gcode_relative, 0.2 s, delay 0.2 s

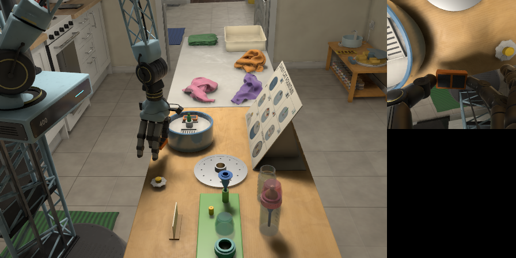R 423 221 95, 0 0 -100, -11 -99 0, 55, tips 0 -40 176, 30 98 174, 0 38 178, -30 98 175. Base. Camera 877 -820 804, -25 82 -51, 96 27 -5

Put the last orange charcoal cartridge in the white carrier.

G91 G1 X-12.7 Y19.8 Z10.7 A0.6 B0.1 C13.7 S39.7
